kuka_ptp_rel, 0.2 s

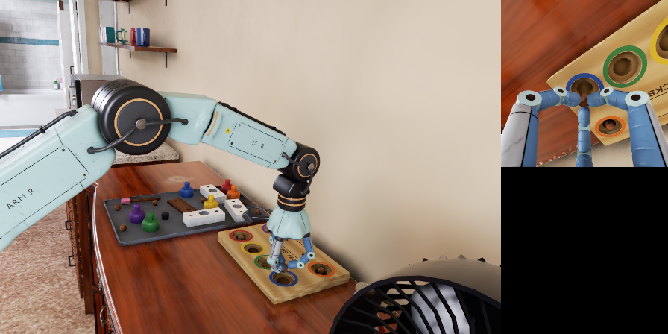R joints -14 44 64 -1 67 -23, 607 157 1015, -1 0 -100, 79 62 -1, 12, tips 0 -15 132, 12 6 132, -12 7 132. Torso joints 308. Base. Camera 293 -527 1480, 29 91 -30, 96 -29 6

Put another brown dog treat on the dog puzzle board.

PTP_REL {A1 0.06, A2 0.36, A3 -0.39, A4 0.01, A5 0.05, A6 -0.06}
GRIP(0.0)
